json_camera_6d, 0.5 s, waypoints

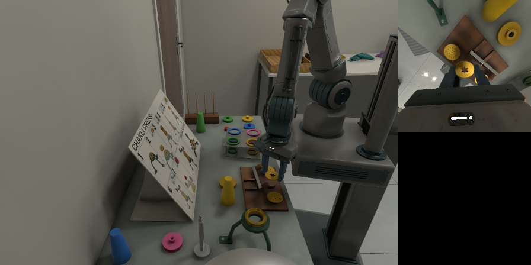R 234 130 810, 3 87 49, -71 -32 62, 46. Base. Camera 607, -4 -87 -50
{"arm": {"position": [0.234, 0.130, 0.810], "rotation": [-0.698, 0.374, -0.610, -0.715, -0.325, 0.619], "gripper": 0.046}, "base": [0.000, 0.000, 0.000]}

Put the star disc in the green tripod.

{"arm": {"position": [0.159, 0.156, 0.656], "rotation": [-0.224, 0.494, -0.840, -0.974, -0.083, 0.211], "gripper": 0.042}, "base": [0.000, 0.000, 0.000]}
